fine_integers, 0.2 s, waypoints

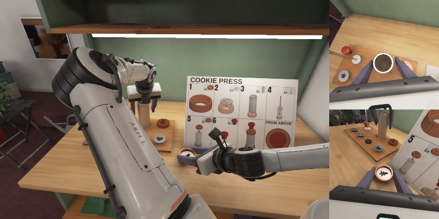R 450 312 21, 52 62 -58, 77 -64 0, 63. L 600 548 93, 40 26 -88, 53 -85 0, 80. Base. Camera -8 272 492, 83 24 -51, 27 -96 -1
45031,31241,2117,-22622,-10564,-11573,6283,60020,54841,9316,-28044,-8000,-7136,7975,0,0,0

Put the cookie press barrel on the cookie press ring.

45031,31255,2132,-22619,-10557,-11574,5298,59991,54835,9308,-28038,-7996,-7143,3975,-3,-4,-1
